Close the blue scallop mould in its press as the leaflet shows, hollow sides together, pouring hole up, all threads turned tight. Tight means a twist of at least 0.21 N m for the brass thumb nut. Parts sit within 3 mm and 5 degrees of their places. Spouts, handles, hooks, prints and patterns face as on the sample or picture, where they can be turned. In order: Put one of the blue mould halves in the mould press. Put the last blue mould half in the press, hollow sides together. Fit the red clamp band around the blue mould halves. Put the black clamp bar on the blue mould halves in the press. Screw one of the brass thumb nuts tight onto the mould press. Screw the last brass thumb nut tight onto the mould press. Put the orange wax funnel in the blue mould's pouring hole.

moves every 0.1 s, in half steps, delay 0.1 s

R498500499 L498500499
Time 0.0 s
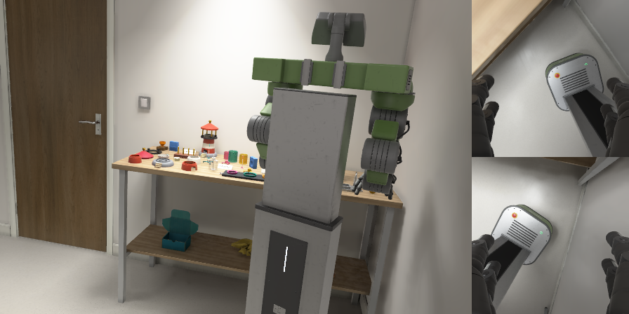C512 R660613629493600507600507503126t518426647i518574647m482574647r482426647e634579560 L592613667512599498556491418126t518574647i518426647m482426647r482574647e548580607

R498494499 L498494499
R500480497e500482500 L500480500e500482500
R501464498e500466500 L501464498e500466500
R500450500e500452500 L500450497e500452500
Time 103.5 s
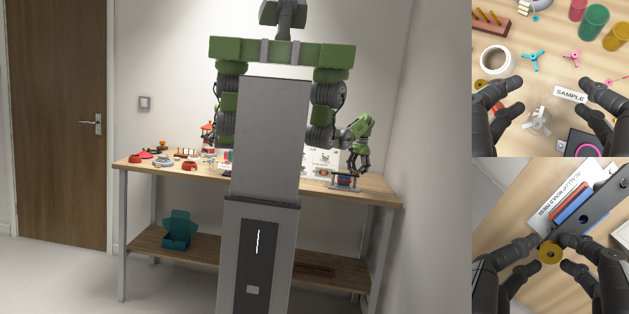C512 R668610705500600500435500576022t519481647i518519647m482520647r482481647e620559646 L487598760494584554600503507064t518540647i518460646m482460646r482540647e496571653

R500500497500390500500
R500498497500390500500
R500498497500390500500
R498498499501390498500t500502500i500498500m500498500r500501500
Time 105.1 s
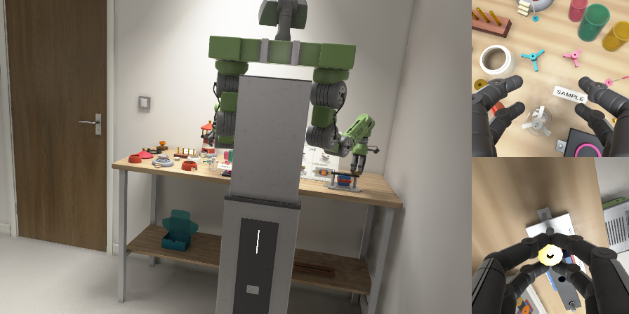C512 R668610705500600500437500422000t519492646i518509645m482508646r482491645e621567648 L487598760494584554600503507064t518540647i518460646m482460646r482540647e496571653

R500496497501610498500r500507497
R500496497500610500500i500491496m500491496r500508496
R501496498500610500500t499506497m500490495r500509496
R501496498500610500500
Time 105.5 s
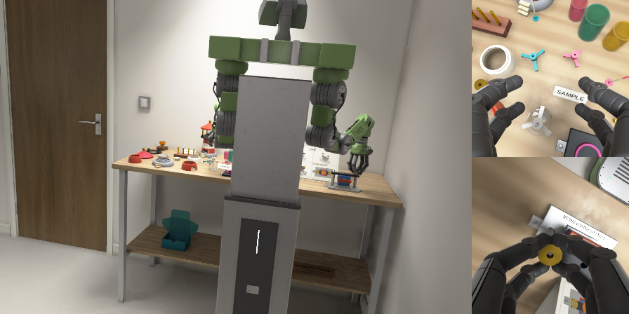C512 R668610705500600500402500478000t519492645i518508646m482509646r482491645e620565647 L487598760494584554600503507064t518540647i518460646m482460646r482540647e496571653

R500496497500610500500m500490496
R500496497500610500500i500490495
R500496497500610500500e498484499
R500496497500610500500
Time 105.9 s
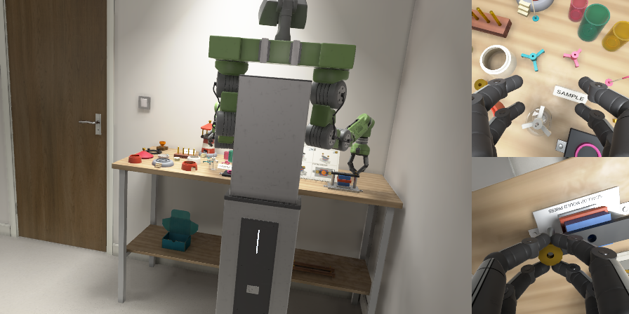C512 R668610705500600500420500561000t519493645i518508645m482509646r482491645e620560646 L487598760494584554600503507064t518540647i518460646m482460646r482540647e496571653

R500496497500610500500
R500496497500610500500
R500496497500610500500
R500496497500610500500
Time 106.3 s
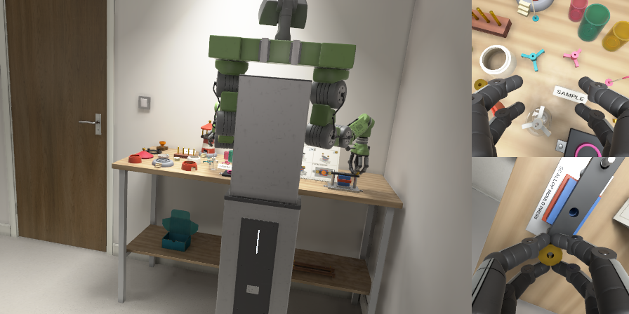C512 R668610705500600499476501597000t519493645i518508645m482508646r482491645e619557646 L487598760494584554600503507064t518540647i518460646m482460646r482540647e496571653

R500496497500610500500e500486500
R500496497500610500500
R500496497500612500500
R500496497500612500500e500494500 Le500498503
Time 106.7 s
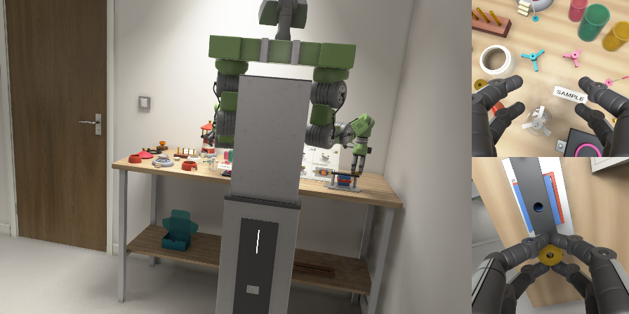C512 R668610706499600499551501586000t519493645i518508645m482508646r482491645e619553646 L487598760494584554600503507064t518540647i518460646m482460646r482540647e496571653

R500496497501610498500e500502500
R500496497501610498500e500504500
R500496497500610500500m500489495r500510496e502498501
R500496497500610500500e503500502
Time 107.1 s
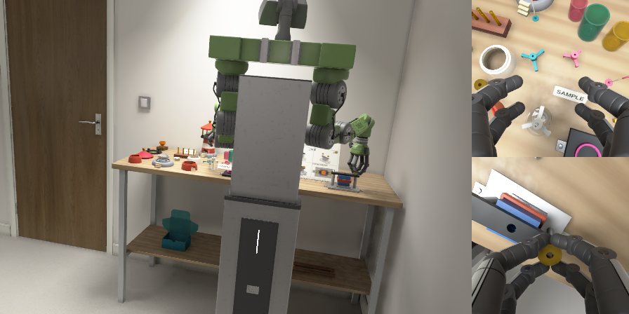C512 R668610705500600500597500526000t519492645i518508645m482508646r482491645e619553646 L487598760494584554600503507064t518540647i518460646m482460646r482540647e496570653

R500496497500610500500e502498501
R497496498500610500500m500490495e500500500
R498496499500610500500
R498494499500610500500e500502500 Le500498503
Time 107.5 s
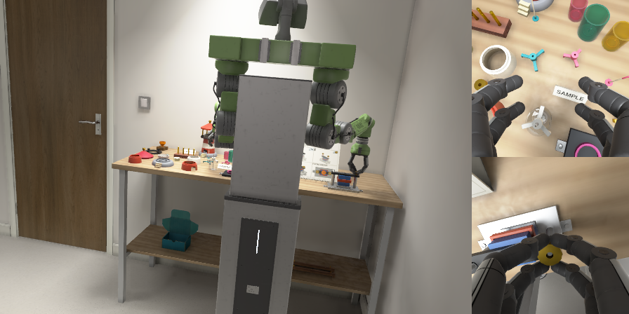C512 R668610705499600500587500451000t519492645i518508645m482508645r482491646e619553646 L487598760494584554600503507064t518540647i518460646m482460646r482540647e496570653

R498494499501608498500
R498496499501580498500t500503498i500494497m500494497r500506497
R498494499500542500500t500496500i500503500m500502499r500498499
R500494497500514500500t499490501i500510501m500509501r500491501
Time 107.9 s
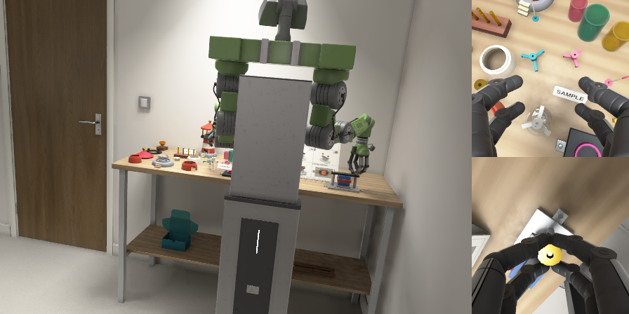C512 R668610705500600500541500409000t519492645i518508645m482508645r482491645e619552645 L487598760494584554600503506064t518540647i518460646m482460646r482540647e496570653

Rt499490501i500511501m500510501r500490501
Rt500492501i500509501m500510501r500491501
Rt500497501i500504501m500505501r500496501
Rm500501500r500499500
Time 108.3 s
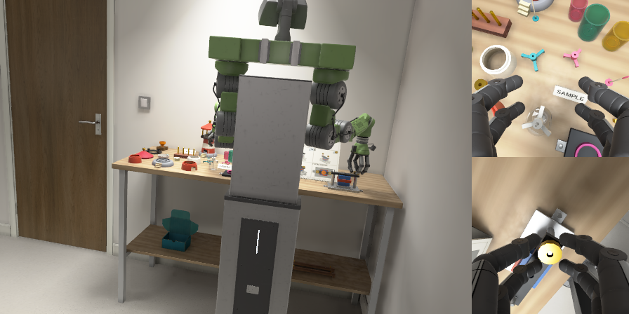C512 R668609705500600500538500407022t518481646i518519646m482519646r482481646e619551645 L487598760494584554600503507064t518540647i518460646m482460646r482540647e496570653

R498500499r500501500
R498500499
R498500499
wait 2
R500500497500454500500
R500500497500408500500
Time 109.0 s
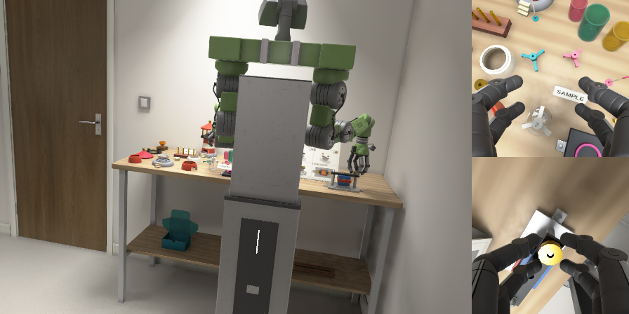C512 R668610706500600500538500408023t518481647i518520647m482519646r482481647e619551646 L487598760494584554600503507064t518540647i518460646m482460646r482540647e496570653

R500500497500386500500
R498498499500384500500
R498498499500382500500
R498498499500384500500
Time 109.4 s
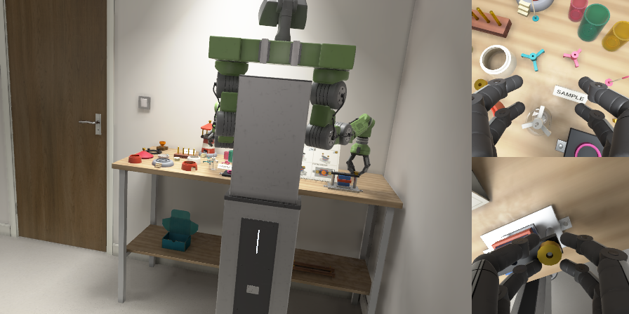C512 R668610706500600500593500465023t518481647i518520647m482519646r482481647e619555646 L487598760494584554600503507064t518540647i518460646m482460646r482540647e496570653

R500498497500384500500
R498498499500384500500
R500498497500382500500
R498498499500382500500
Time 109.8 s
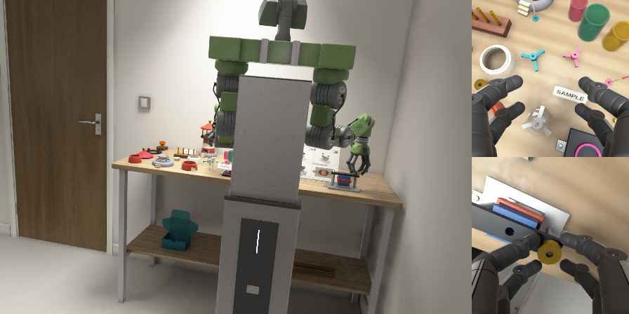C512 R668610705500600500594500535023t518481647i518520647m482519646r482481647e620557646 L487598760494584554600503507064t518540647i518460646m482460646r482540647e496570653

R498500499500384500500
R498500499500384500500
R498498499500384500500
R500498497500382500500
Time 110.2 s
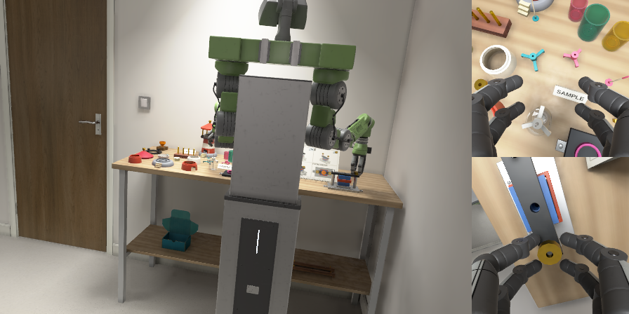C512 R668610706500600500529500596023t518481647i518520647m482519646r482481647e620562647 L487598760494584554600503507064t518540647i518460646m482460646r482540647e496570653

R500498497500382500500
R500498497500384500500
R498498499500384500500
R498500499500384500500
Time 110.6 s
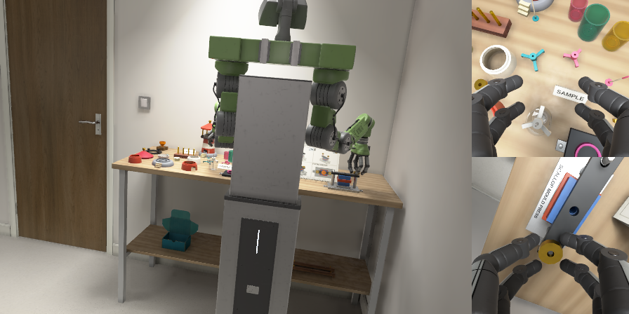C512 R668610706500600500458500591023t518481647i518520647m482519646r482481647e620564647 L487598760494584554600503507064t518540647i518460646m482460646r482540647e496570653

R498498499500384500500
R500498497498384499500
R498498496500384500500
R498498499500384500500
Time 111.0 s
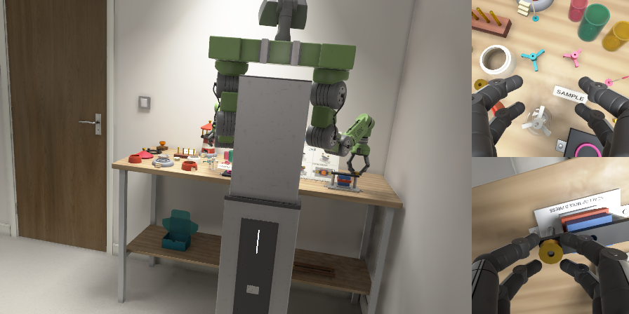C512 R668610705500600500405500531023t518481647i518520647m482519646r482481647e621567648 L487598760494584554600503507064t518540647i518460646m482460646r482540647e496570653

R498498499500382500500
R498500499500382500500e500500500 Le499506504
R500498497500384500500
R500498497500392500500e500498500
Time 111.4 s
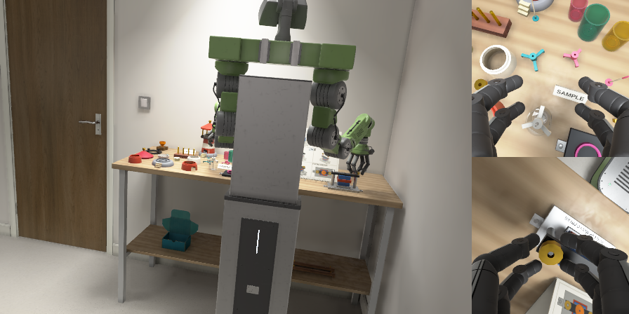C512 R668610706500600500413500451023t518481647i518520647m482519646r482481647e621570648 L487598760494584554600503507064t518540647i518460646m482460646r482540647e496570653

R500498497501428498500
hold
hold
R498498499500500500500
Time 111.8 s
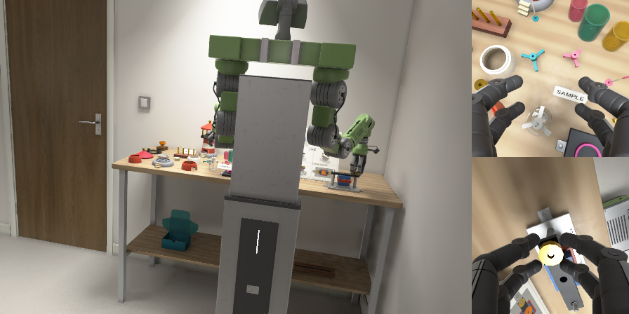C512 R668610705500600500449501414023t518481647i518520647m482519646r482481647e621570648 L487598760494584554600503507064t518540647i518460646m482460646r482540647e496571653

Rt500504500i500497500m500497500r500503500
Rt500506500i500494500m500495500r500505500
Rt500506500
Rt500506500i500494500m500495500r500505500
Rt500506500i500494500m500495500r500505500
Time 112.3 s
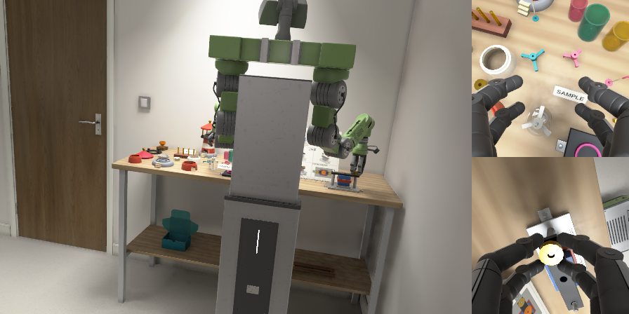C512 R668610706500600500449500414013t518486647i518515647m482516647r482485647e621570648 L487598760494584554600503507064t518540647i518460646m482460646r482540647e496571653

Rt500506500i500494500m500495500r500505500
Rt500507499i500494499m500500499r500505500
Rt500507496i500490495m500491496r500509496
Rt500518489i500474485m500474486r500525486
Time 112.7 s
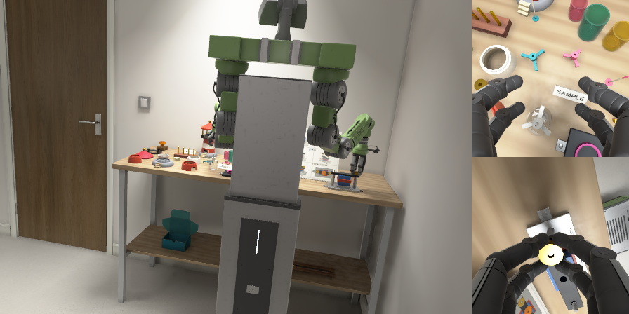C512 R668610705500600500449501414002t518492648i518511648m482513647r482489647e621570648 L487598760494584554600503507064t518540647i518460646m482460646r482540647e496571653

Rt500521486i500468479m500467481r500531480
Rt500519489i500470482m500470483r500529482
hold
Rt498518489i500469480m500473483r500527482
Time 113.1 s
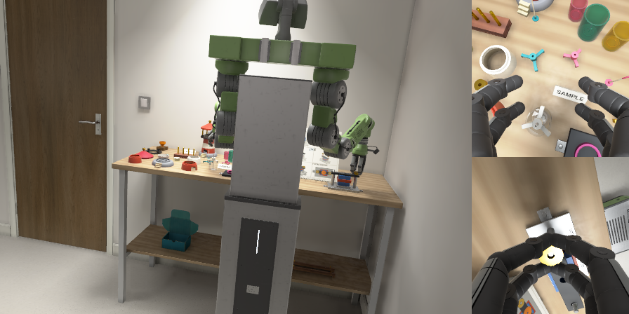C512 R668610705500600500449500414000t520499643i518505644m482504643r482496643e621570648 L487598760494584554600503507064t518540647i518460646m482460646r482540647e496571653

Rt498521486i500465475m500471479r500531478
Rt498523484i500461471m500468476r500534475
R501494498500508500500
R501494498500546500500
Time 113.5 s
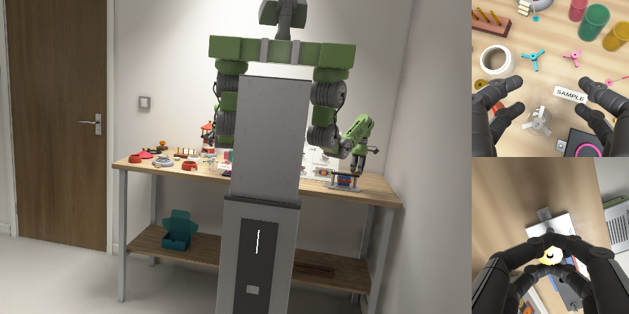C512 R668610705500600500449500414000t521500643i518506645m482502643r482496643e621570648 L487598760494584554600503507064t518540647i518460646m482460646r482540647e496571653

R501494498502586501500t497523484m500468475
R501494498503610500500i500460470r500535474
R502494497501616498500
R502494497500616500500
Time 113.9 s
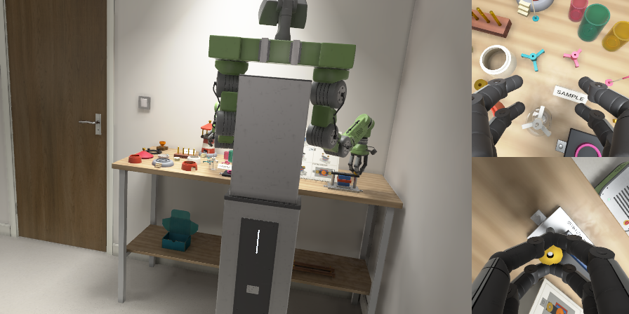C512 R668610706500600500414500448000t521500643i518507646m482502643r482496644e620567648 L487598760494584554600503507064t518540647i518460646m482460646r482540647e496571653

R501494496500616500500
R500494497501616498500
R500494497501614498500i500459469
R500494497501616498500
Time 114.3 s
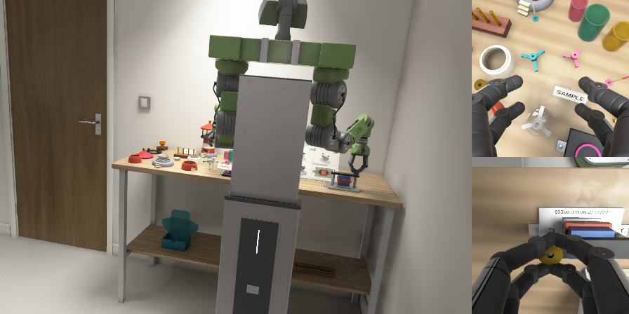C512 R668610706500600499407501536000t521501643i518508646m482502643r482496644e620562647 L487598760494584554600503507064t518540647i518460646m482460646r482540647e496571653

R500494497500616500500
R500494497501614498500i500458468e500484500
R500494497501614498500
R500494497501614498500
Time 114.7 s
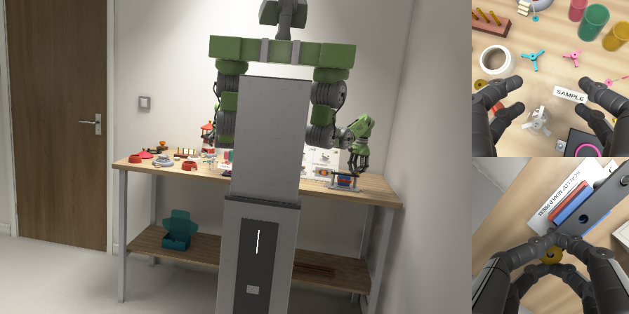C512 R668610705500600499461501592000t521501643i518508647m482502643r482496644e620558647 L487598760494584554600503507064t518540647i518460646m482460646r482540647e496571653

R500494497501614498500
R498494499501616498500
R498494499501616498500
R498494499500614500500r500536473
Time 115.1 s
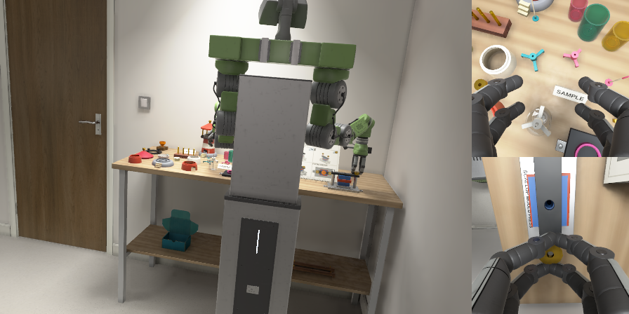C512 R668610705500600499531501595000t521501643i518508647m482502643r482496644e619555646 L487598760494584554600503507064t518540647i518460646m482460646r482540647e496571653

R498496499500614500500e502494501 Le500498503
R498496499501614498500
R498496499501616498500m500468475e500506500 Le499498502
R498498499500614500500
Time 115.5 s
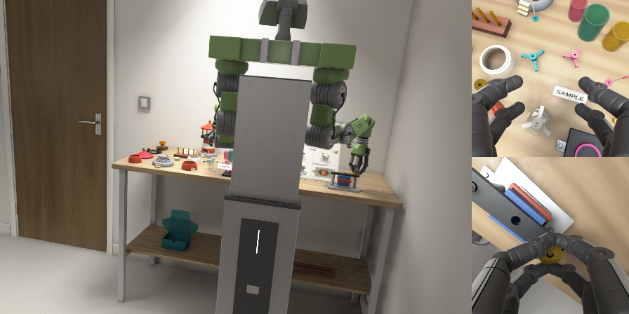C512 R668610705499600500590501544000t521501643i518508647m482502643r482495644e619552646 L487598760494584554600503506064t518540647i518460646m482460646r482540647e496570653

R500498500500614500500
R500500500500616500500
R500500500500616500500
R500502500500616500500
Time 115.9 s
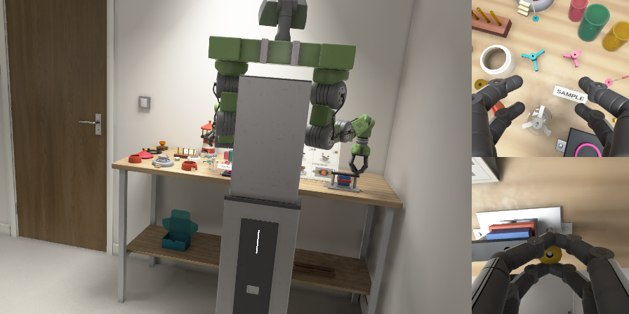C512 R668610705500600500594500466000t521500643i518508647m482502643r482496644e619550645 L487598760494584554600503507064t518540647i518460646m482460646r482540647e496570653

R500502500500610500500
R498500503500572500500t498520486
R499500504500530500500m500464473
R499500504
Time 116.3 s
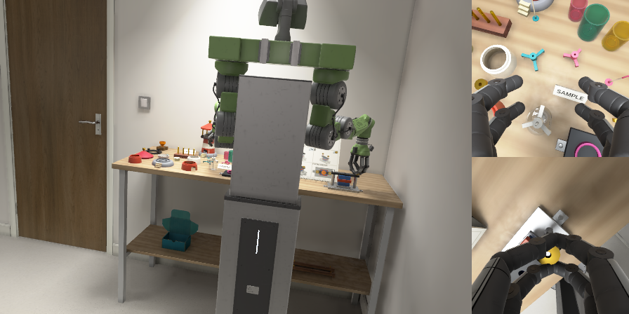C512 R668611705500600500551500414000t520502642i518508647m482506644r482500643e619547645 L487598759494584554600503506064t518540647i518460646m482460646r482540647e496570653

hold
Rt498520487m500463473r500531476
R499496504t498511493i500468478m500472482r500521485
R499494504t499493502i500490493m500493496r500500498
R499490504t499480505i500508499m500509501r500484503e502506504 Le500498500
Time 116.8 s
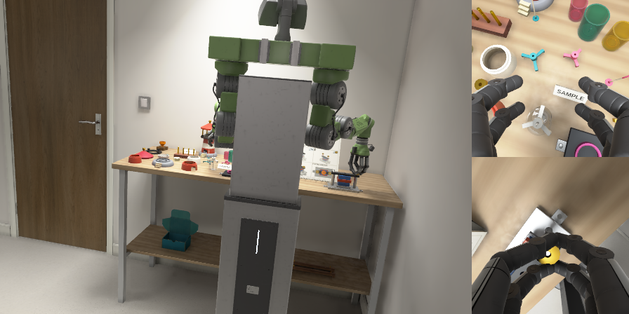C512 R668610704500600500548500412000t521501641i518509647m482509645r482499643e619547645 L487598760494584554600503506064t518540647i518460646m482460646r482540647e496570653

R500488507t499480505i500510499m500510501r500482503e502510504
R498486509t499481505r500481504e504508505 Le500500500
R496484512t498480505m500505501r500481504
R495484516t498480505r500480504
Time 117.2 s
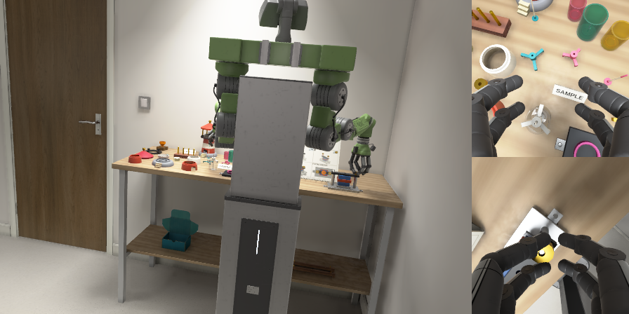C512 R669609703500600500548500412011t521490643i518518646m482518646r482492643e619548645 L487597759494584554600503506064t518540647i518460646m482460646r482540647e496570654

R497492508t498490503r500487503
Rt499502500r500500501
Rt500506499r500505499
hold
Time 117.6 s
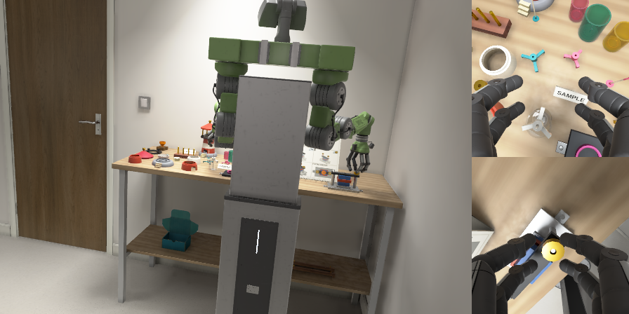C512 R668607706500600500548500412026t518477647i518519646m482519646r482477648e619547646 L486598761494584553600503507064t518540647i518460646m482460646r482540647e496570653

Rr500503499
hold
hold
R497494500504500498500
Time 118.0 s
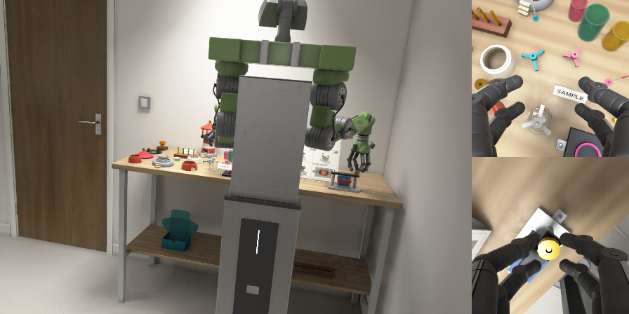C512 R668607705500600500548500412022t519481646i518519646m482519646r482480646e619547645 L487598759494584554600503507064t518540647i518460646m482460646r482540647e496570653

R498488499506500495500t500497500i500503500m500503500r500498500
R498478496513500490500
R496470495519500485500t500498500
R496462492525500481500
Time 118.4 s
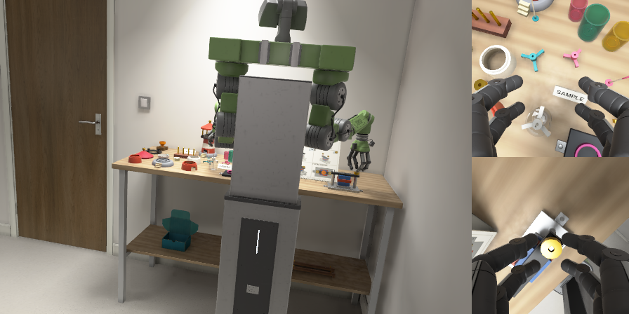C512 R668604706507599509548505413028t519478647i518522646m482521647r482479646e615552641 L487598760494584554600503507064t518540647i518460646m482460646r482540647e496570653

R496456495528500476500
R496454495529500475500
R495456496529500475500
R497460498526500479500
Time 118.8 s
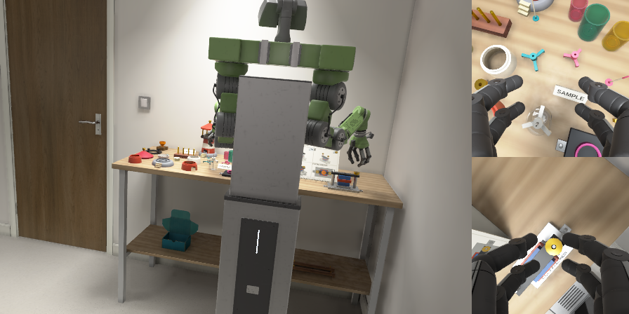C512 R668595705523593528550514414028t519478647i518522646m482522647r482478646e607559630 L487598760494584554600503507064t518540647i518460646m482460646r482540647e496570653

R500464497523500483500
R500474497517500488500
R500484497512500491500
R498492499
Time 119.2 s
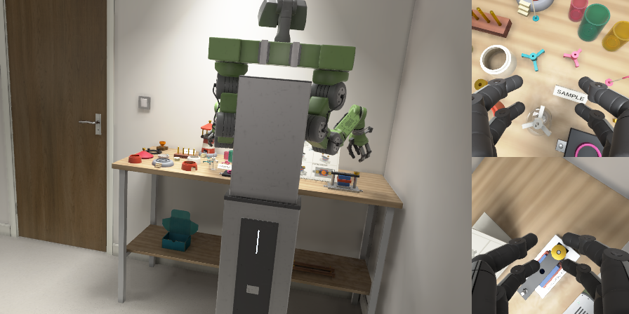C512 R668589705531586539551519416028t519478647i518522646m482522647r482478646e603562625 L487598760494584554600503507064t518540647i518460646m482460646r482540647e496570653

R500496497
hold
hold
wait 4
Re503508502
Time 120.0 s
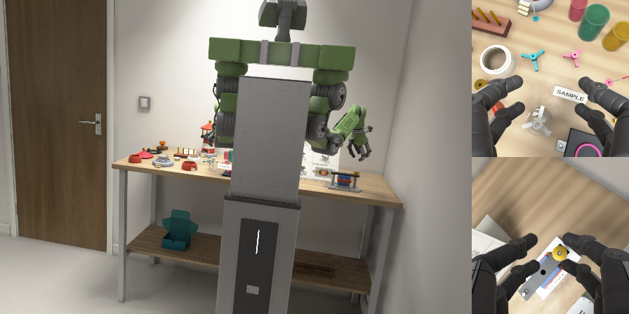C512 R668589705532586540552520417028t519478647i518522646m482522647r482478646e602562624 L487598760494584554600503507064t518540647i518460646m482460646r482540647e496570653

hold
hold
hold
hold
